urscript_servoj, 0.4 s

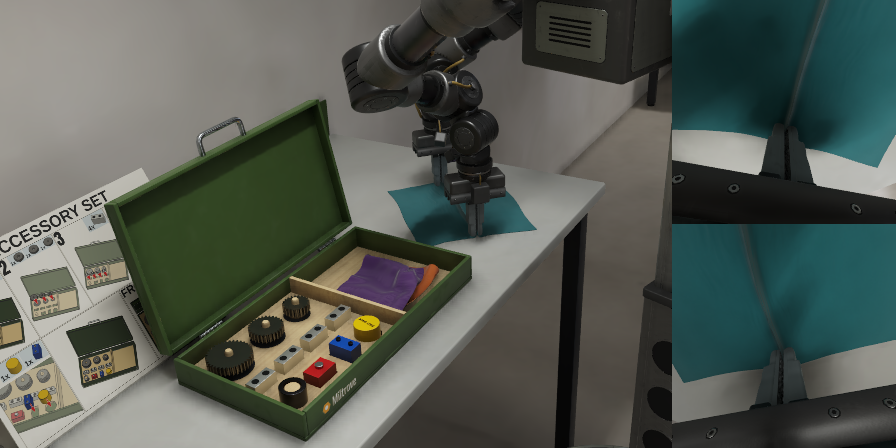R joints 64 -11 -133 24 -49 19 -9, 578 -88 14, 0 0 -100, 48 88 0, 2. L joints 55 4 -107 83 -66 -32 138, 356 36 14, 0 0 -100, -49 -87 0, 2. Torso joints 945. Base. Camera -640 1110 795, 72 -53 -46, -62 -78 -9
servoj([1.1114, -0.1961, -2.3245, 0.4186, -0.8519, 0.3339, -0.1489]) # right
rq_move(250) # right
servoj([0.9556, 0.0684, -1.8653, 1.4434, -1.1506, -0.5635, 2.4055]) # left
rq_move(250) # left
set_torso([0.945])
set_base([0.000, 0.000, 0.0000])

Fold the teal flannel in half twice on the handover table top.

servoj([1.1797, -0.1202, -2.2106, 0.6162, -0.8998, 0.2029, -0.1226]) # right
rq_move(255) # right
servoj([0.9918, 0.0738, -1.8629, 1.5129, -1.1995, -0.5551, 2.4803]) # left
rq_move(255) # left
set_torso([0.944])
set_base([0.000, 0.000, -0.0001])
